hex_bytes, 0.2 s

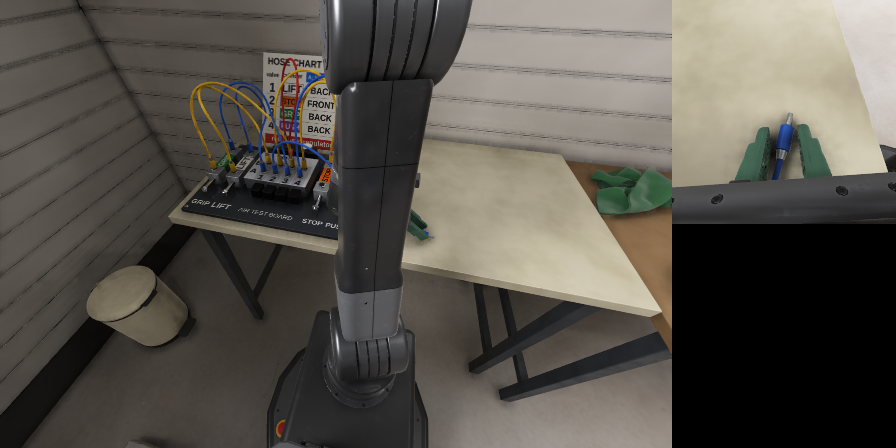R 219 488 417, 75 64 -16, -20 0 -98, 26. Base. Head 13 48. Camera 506, 0 74 67, 100 0 0

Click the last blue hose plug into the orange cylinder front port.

7F880080F800800800C2D800800800800800
